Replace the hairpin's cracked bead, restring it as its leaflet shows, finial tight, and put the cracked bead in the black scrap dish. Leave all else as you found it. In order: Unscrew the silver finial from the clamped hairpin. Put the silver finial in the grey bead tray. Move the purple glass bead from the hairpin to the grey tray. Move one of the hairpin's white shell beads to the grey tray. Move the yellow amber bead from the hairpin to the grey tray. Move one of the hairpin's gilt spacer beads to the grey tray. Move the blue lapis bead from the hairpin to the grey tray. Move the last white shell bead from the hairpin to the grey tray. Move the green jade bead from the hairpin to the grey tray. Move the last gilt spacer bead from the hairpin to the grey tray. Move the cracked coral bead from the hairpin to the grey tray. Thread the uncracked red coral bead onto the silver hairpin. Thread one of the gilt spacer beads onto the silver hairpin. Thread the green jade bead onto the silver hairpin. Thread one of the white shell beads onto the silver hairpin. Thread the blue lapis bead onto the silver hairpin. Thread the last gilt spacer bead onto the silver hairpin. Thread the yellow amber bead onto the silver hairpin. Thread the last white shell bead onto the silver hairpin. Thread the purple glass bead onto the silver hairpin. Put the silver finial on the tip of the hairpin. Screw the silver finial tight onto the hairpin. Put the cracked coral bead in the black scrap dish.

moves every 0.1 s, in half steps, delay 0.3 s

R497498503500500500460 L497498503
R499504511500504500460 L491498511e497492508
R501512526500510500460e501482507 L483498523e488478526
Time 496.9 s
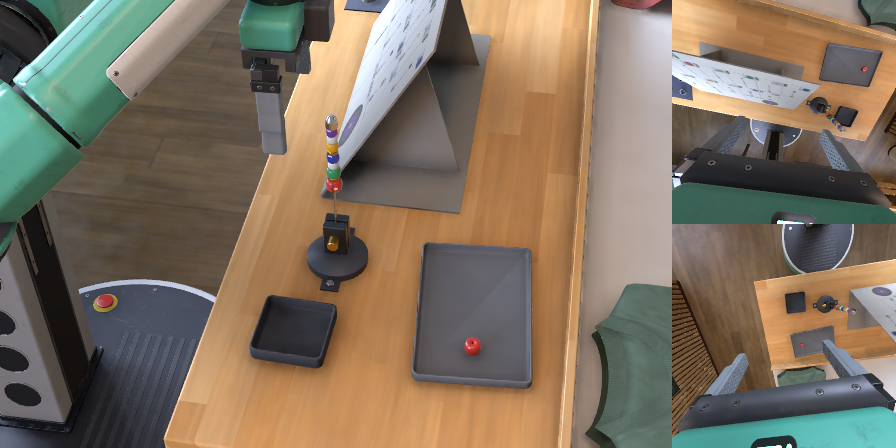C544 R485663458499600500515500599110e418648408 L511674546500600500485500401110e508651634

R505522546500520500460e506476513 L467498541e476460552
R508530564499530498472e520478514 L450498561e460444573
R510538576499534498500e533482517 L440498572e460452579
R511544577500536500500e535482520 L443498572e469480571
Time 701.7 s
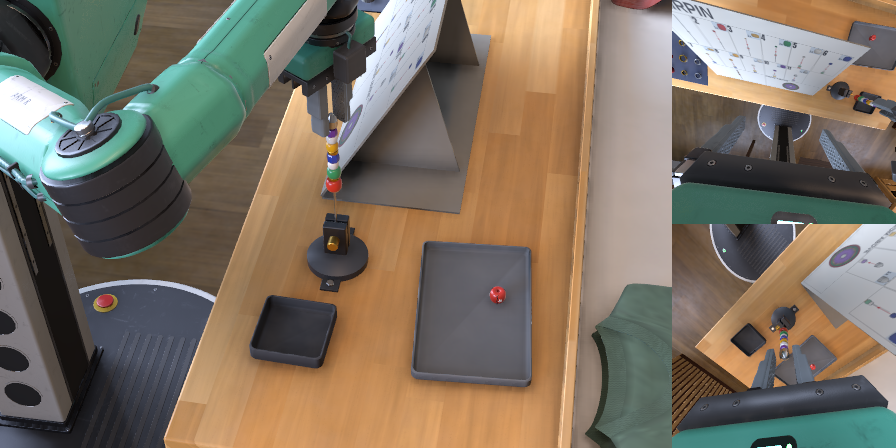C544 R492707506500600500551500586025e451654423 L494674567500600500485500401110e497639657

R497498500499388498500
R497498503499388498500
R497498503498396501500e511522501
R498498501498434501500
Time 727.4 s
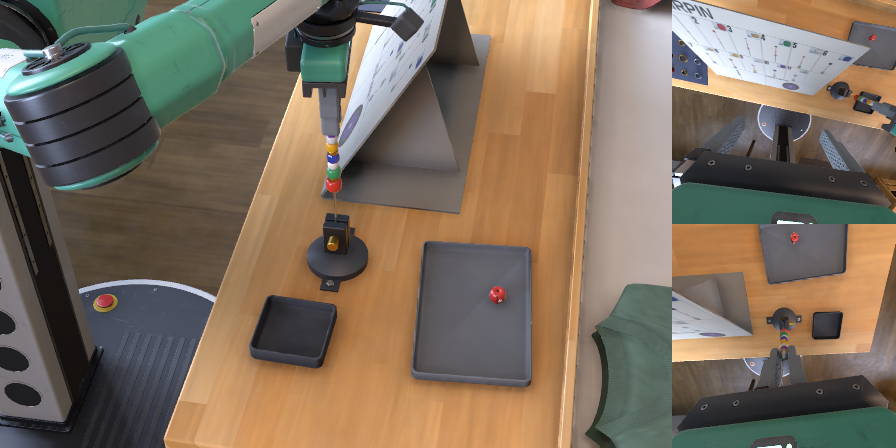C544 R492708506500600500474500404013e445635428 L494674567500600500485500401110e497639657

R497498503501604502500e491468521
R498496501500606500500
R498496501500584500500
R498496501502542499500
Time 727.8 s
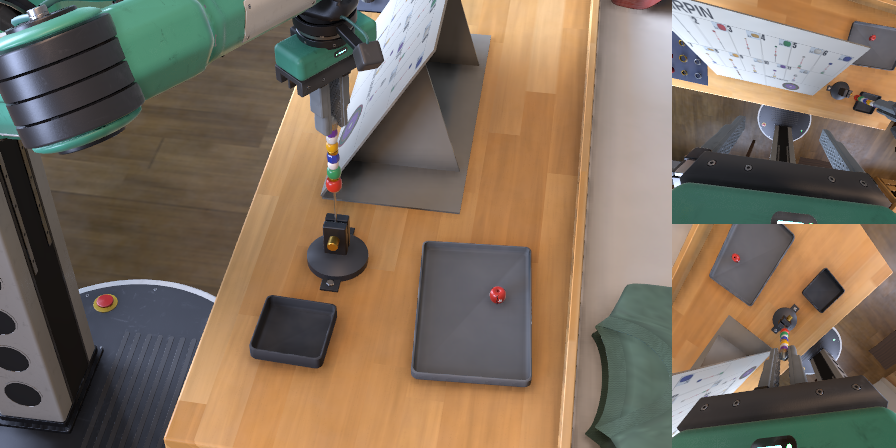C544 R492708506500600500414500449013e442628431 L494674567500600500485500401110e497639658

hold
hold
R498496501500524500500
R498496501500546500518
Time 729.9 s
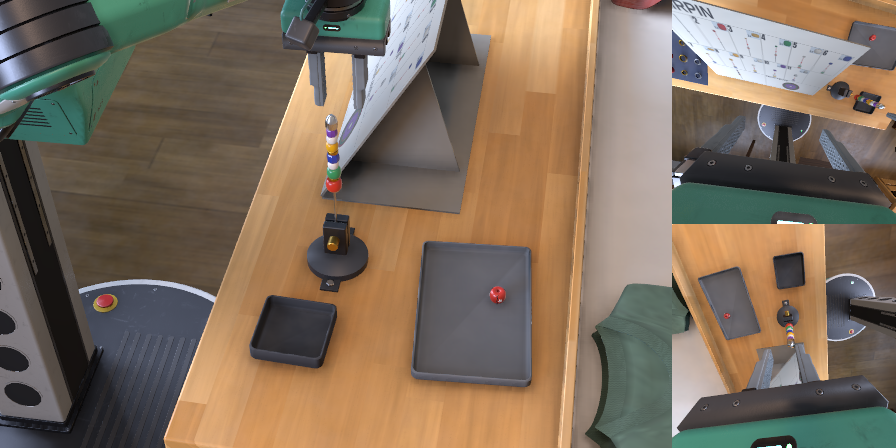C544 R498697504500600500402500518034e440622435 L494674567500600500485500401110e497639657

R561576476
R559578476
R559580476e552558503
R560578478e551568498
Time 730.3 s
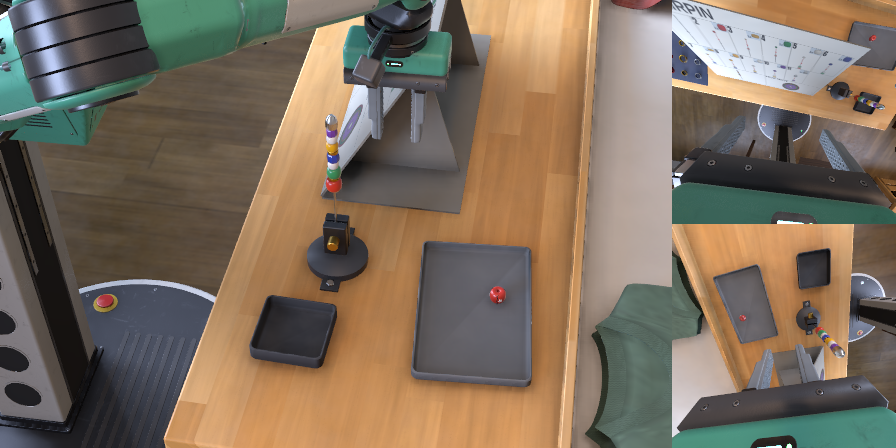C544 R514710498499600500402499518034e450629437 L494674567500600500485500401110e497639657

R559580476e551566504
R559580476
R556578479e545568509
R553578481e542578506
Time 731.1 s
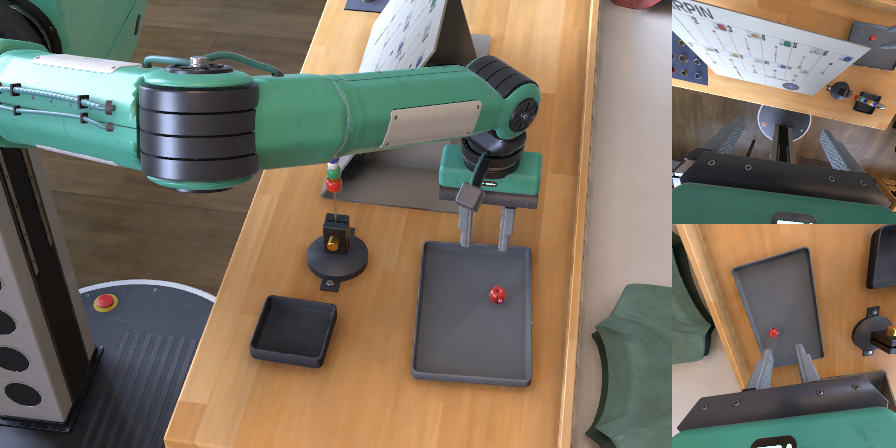C544 R540744488499600500402499517034e469656439 L494674567500600500485500401110e497639658

R498516501
hold
hold
hold
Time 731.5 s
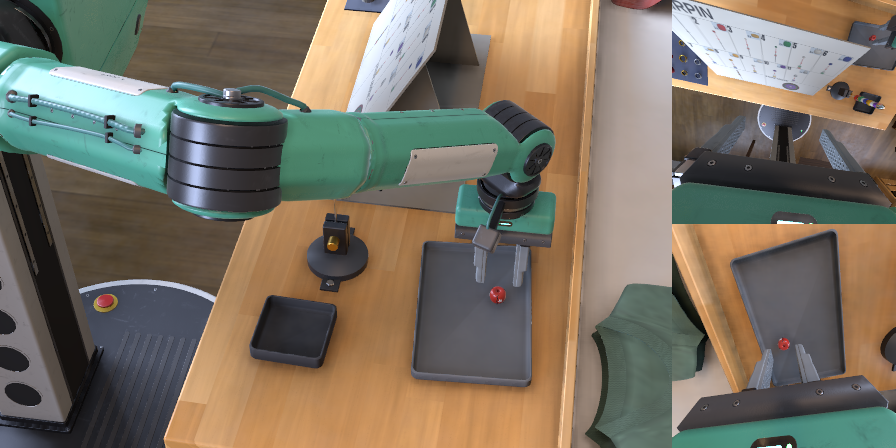C544 R542755487500600500402500517034e471660439 L494674567500600500485500401110e497639658

R497506500
R499518498
R499524498
R500526500
R498520501
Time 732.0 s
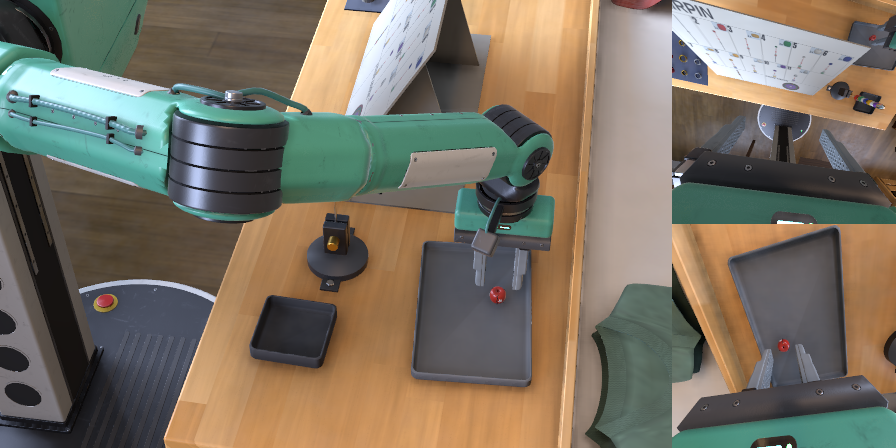C544 R542756487500600500402500517034e471661439 L494674567500600500485500401110e497639658

R497512500
R497506500
hold
hold
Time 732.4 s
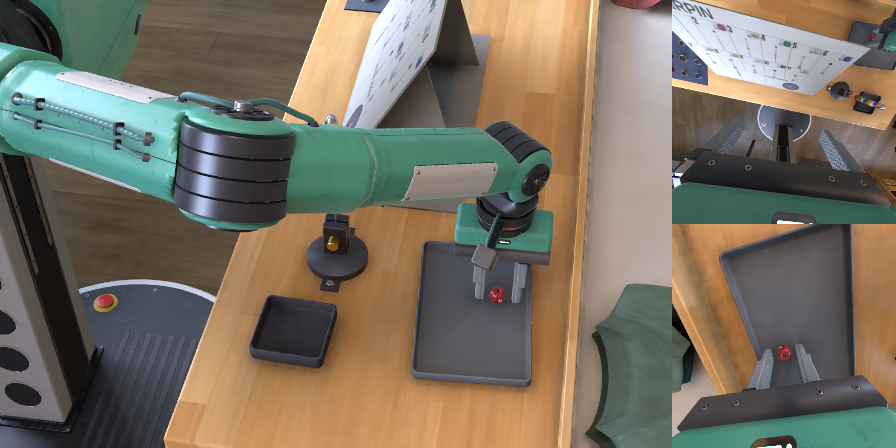C544 R542761487500600500402500517034e472664440 L494674567500600500485500401110e497639658

R498496501500500500480
hold
hold
hold
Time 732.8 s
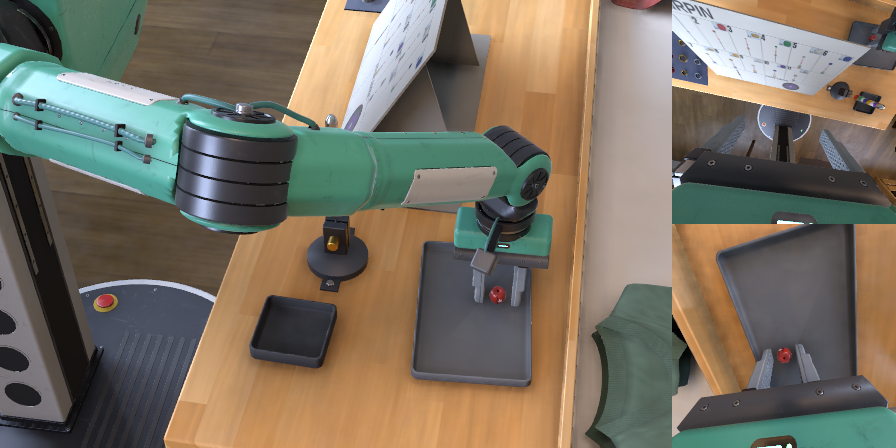C544 R542762487500600500402500517033e473664440 L494674567500600500485500401110e497639658

hold
R497498500500500500494
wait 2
R498498501
hold
R498492501
R498482501
R498472501
R493464501
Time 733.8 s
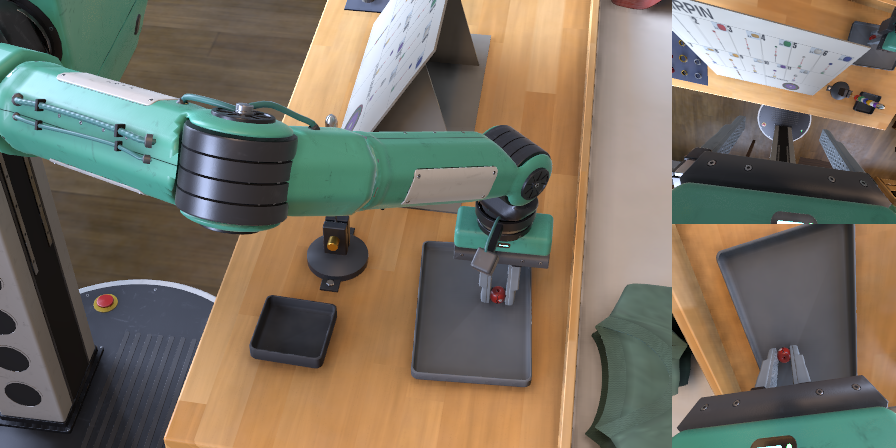C544 R542762487500600500402500517018e472664440 L494674567500600500485500401110e497639658

R473456496
R451454492
R422468483
R401484479e440498439
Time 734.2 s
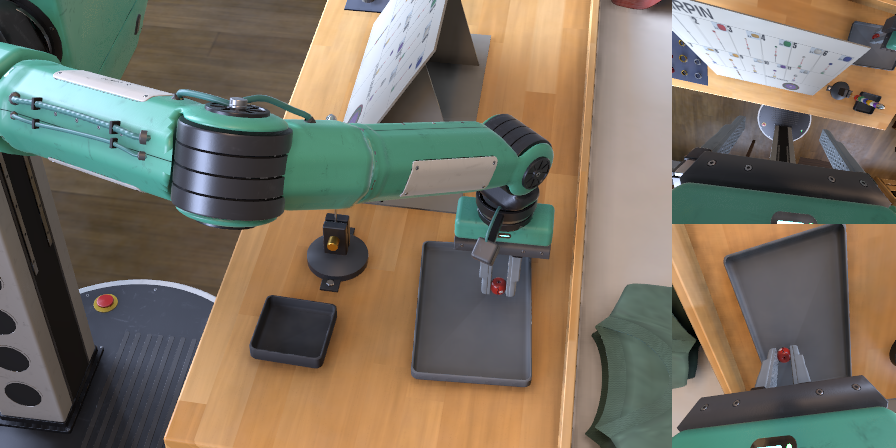C544 R541756487500600500402500517018e470660438 L494674567500600500485500401110e497639657

R390492479e434510435
R391494477e431506441
R390494479e427522439
R390492479e421524441
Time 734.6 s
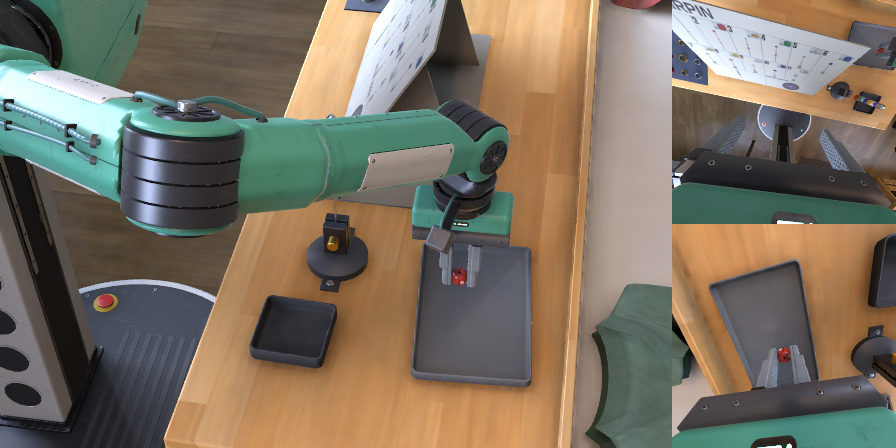C544 R524750483501600500402500517018e456657425 L494674567500600500485500401110e497639658

R390494479e418520447
R391494480e413534448
R398496479e417540455
R411500482
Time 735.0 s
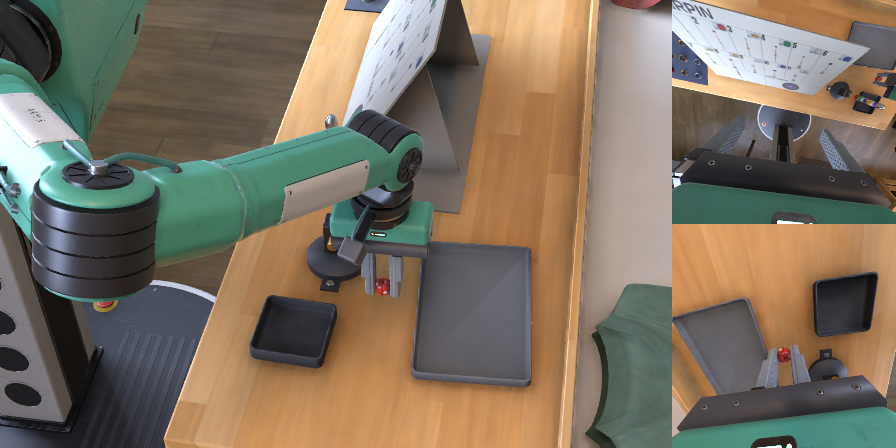C544 R501749478501600500402501517018e439661412 L494674567500600500485500401110e497639658

R441512490
R471520496e482522492
R492516499e502518499
hold
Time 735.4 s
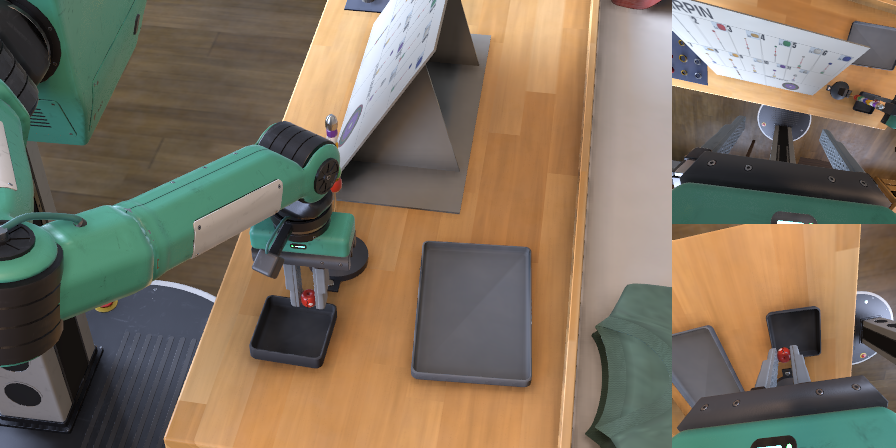C544 R480748474501600501402500517018e423668405 L494674567500600500485500401110e497639658

hold
R497498503
hold
hold
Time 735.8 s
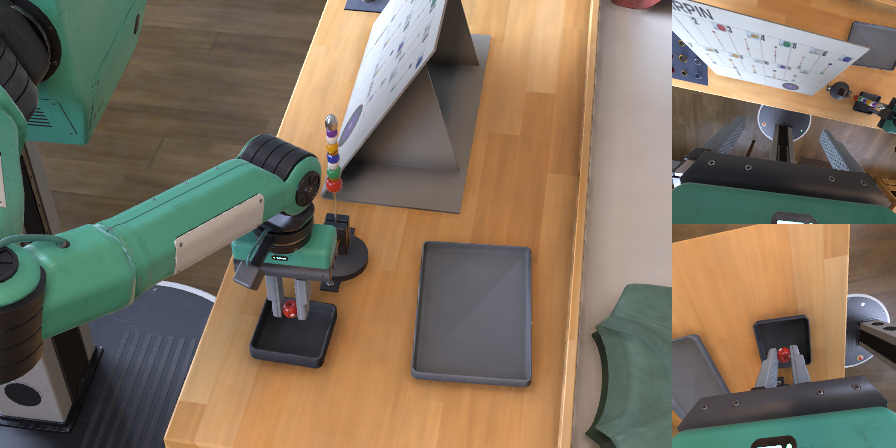C544 R479751473500600500402500517018e422670404 L494674567500600500485500401110e497639658

R499512498
R498528494
R496538495e504522499
R497538500e508530501
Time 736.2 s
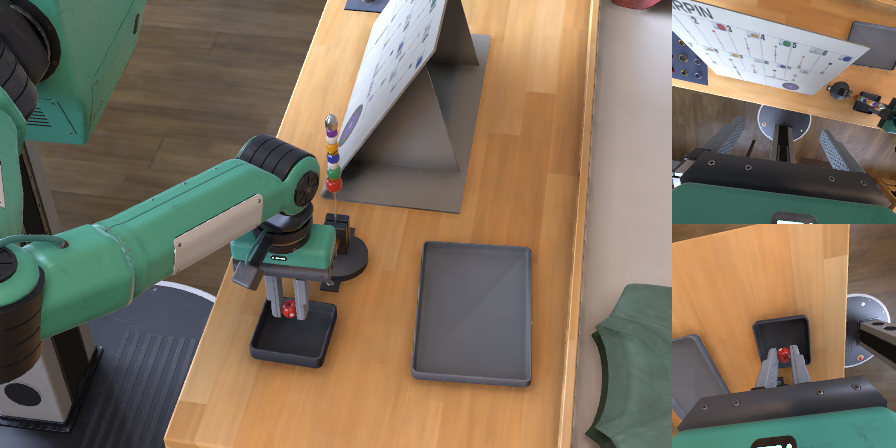C544 R479751474500600500402500517018e422670404 L494674567500600500485500401110e497639658

R500530503e513522502
R498518501499500498515e511510504
R498506501e503506500
R497500503
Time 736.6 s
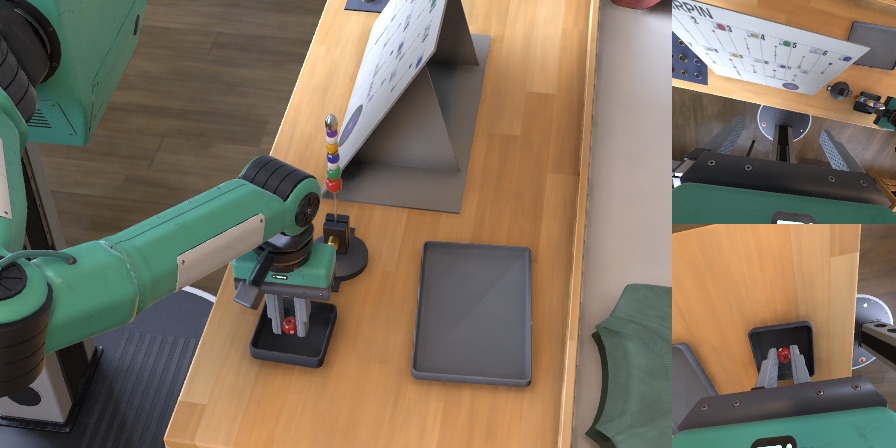C544 R478760473500600500402500517018e423675404 L494674567500600500485500401110e497639657

hold
hold
hold
R498484501
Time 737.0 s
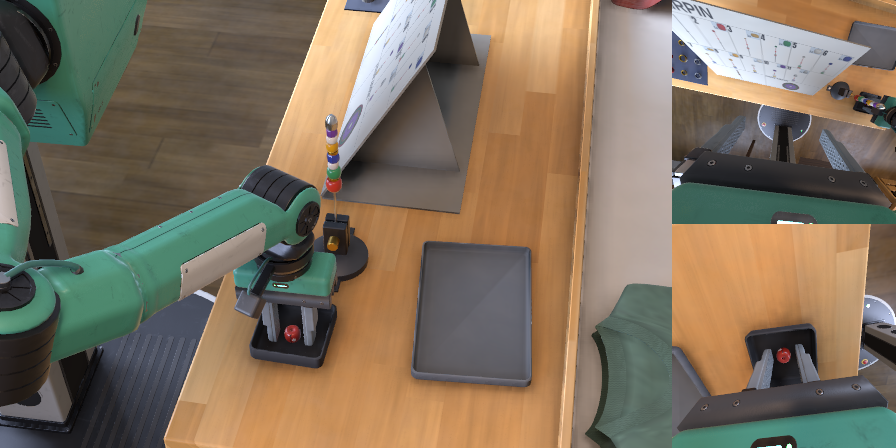C544 R478761473500600500402500517033e423676404 L494674567500600500485500401110e497639657

R498466501500500500527
R496446501
R490434501
R482420497e469478495
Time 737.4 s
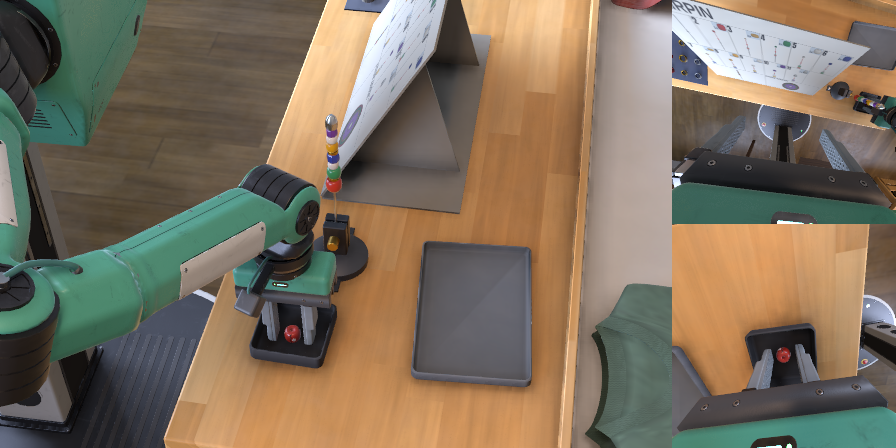C544 R478759473500600500402500517033e422675403 L494674567500600500485500401110e497639657

R472412495e459478493
R472412495
R473422496
R480444496
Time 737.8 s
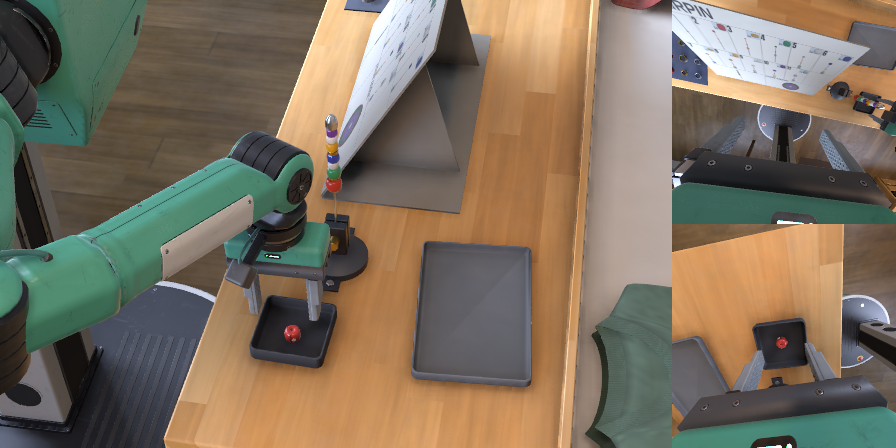C544 R476744472501600500402501517060e415671402 L494674567500600500485500401110e497639657

R487464498
R493482501
hold
hold
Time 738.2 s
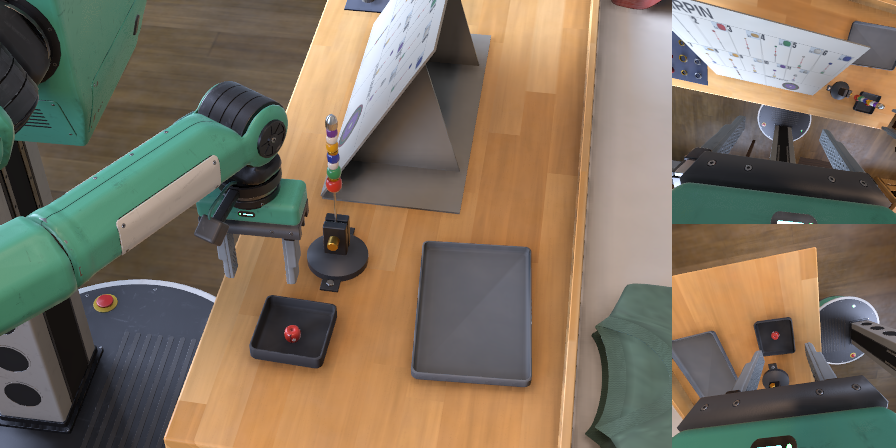C544 R471730470501600500402501517060e409670401 L494674567500600500485500401110e497639657

hold
hold
hold
hold
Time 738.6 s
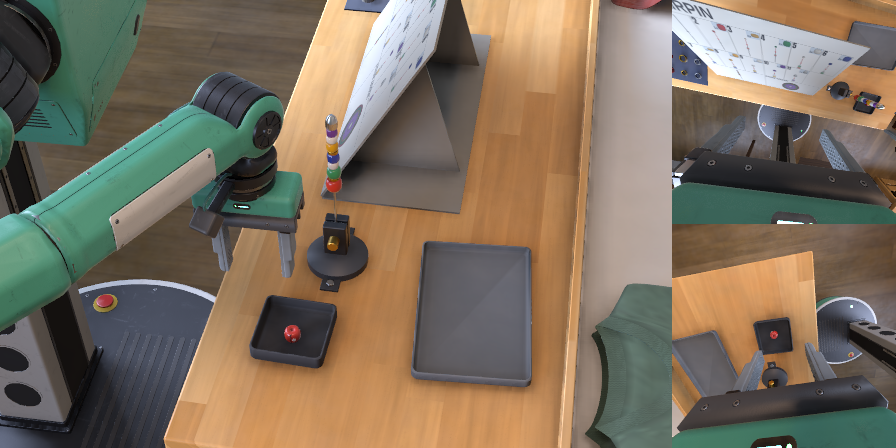C544 R471729470500600500401500517060e409670401 L494674567500600500485500401110e497639657

hold
hold
hold
hold
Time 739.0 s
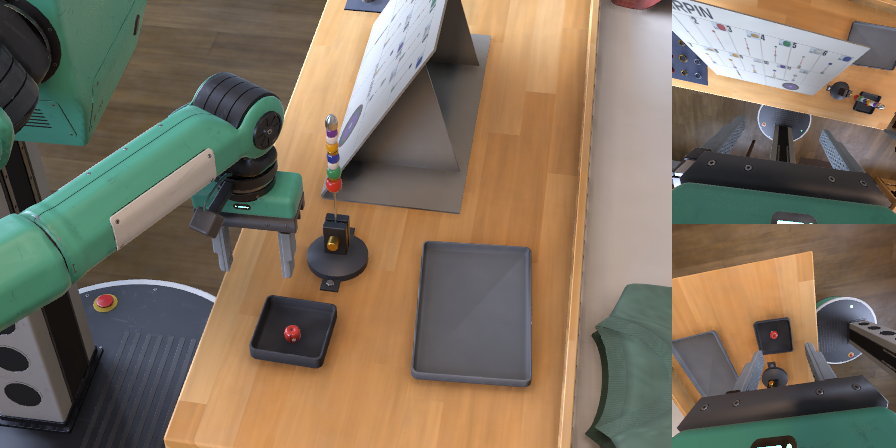C544 R471729470500600500402500517060e409670401 L494674567500600500485500401110e497639657

hold
hold
hold
hold
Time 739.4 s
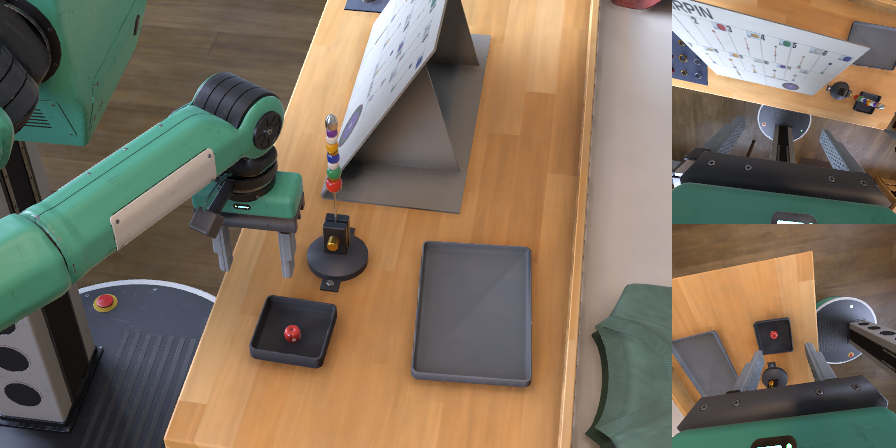C544 R471729470500600500402500517060e409670401 L494674567500600500485500401110e497639657

done
